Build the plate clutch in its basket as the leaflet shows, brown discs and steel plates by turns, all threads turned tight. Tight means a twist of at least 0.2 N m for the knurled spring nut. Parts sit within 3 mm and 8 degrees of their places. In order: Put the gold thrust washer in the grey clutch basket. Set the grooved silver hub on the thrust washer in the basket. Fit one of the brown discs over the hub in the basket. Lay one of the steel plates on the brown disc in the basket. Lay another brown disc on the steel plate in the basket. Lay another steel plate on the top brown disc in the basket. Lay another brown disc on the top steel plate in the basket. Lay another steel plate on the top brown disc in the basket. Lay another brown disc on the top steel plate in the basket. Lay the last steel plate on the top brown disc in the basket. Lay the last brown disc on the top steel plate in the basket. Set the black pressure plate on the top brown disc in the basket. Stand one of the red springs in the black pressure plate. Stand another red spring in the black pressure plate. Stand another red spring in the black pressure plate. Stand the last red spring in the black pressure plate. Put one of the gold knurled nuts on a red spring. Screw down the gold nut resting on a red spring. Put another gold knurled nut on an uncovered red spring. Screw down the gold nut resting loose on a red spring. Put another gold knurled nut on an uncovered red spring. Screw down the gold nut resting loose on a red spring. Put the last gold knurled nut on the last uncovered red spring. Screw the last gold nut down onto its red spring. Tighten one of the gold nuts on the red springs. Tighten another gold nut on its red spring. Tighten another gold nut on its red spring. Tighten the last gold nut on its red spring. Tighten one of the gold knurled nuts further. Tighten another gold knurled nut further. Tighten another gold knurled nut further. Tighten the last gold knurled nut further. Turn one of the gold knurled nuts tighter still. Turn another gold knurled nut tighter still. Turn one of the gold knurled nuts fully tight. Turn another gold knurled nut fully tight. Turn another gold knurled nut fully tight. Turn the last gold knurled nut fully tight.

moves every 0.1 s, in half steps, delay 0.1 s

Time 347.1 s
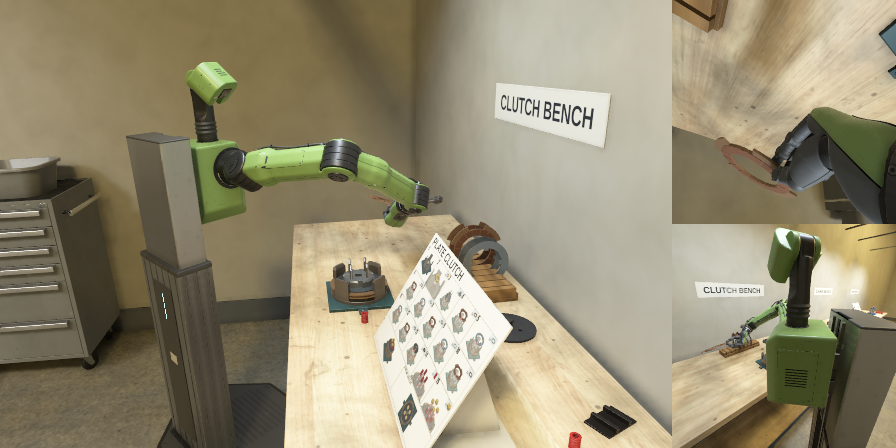C519 R540618633481489598473596506000t517538624i524552626m505550625r490543556e501561550

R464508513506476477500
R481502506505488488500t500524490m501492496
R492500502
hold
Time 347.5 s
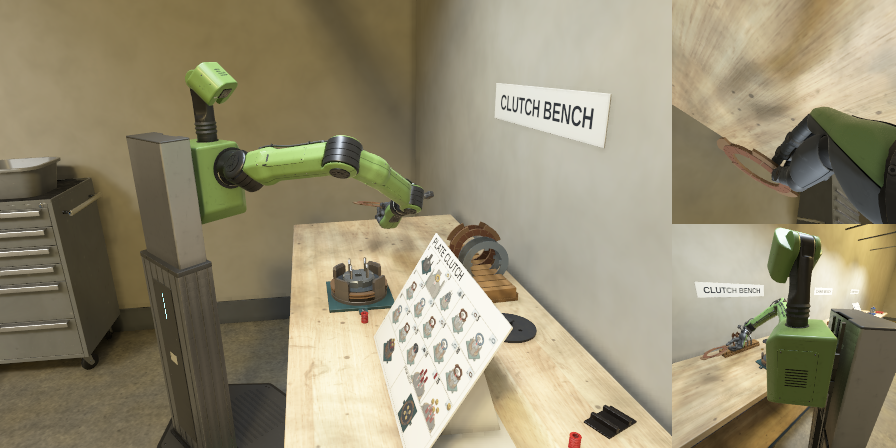C519 R533619635465488593485599507000t517538625i524551625m507550625r490543556e502559552

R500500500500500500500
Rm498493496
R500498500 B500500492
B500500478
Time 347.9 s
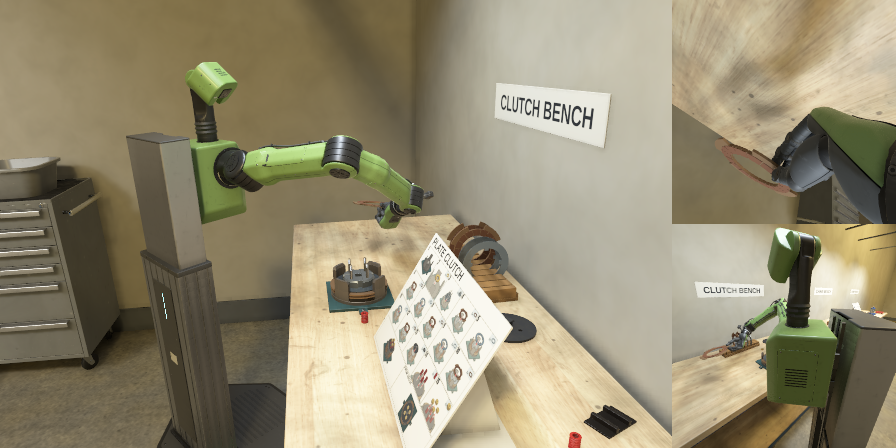C519 R533619635465489593485599507000t516538625i524551625m507551625r490543556e502559552

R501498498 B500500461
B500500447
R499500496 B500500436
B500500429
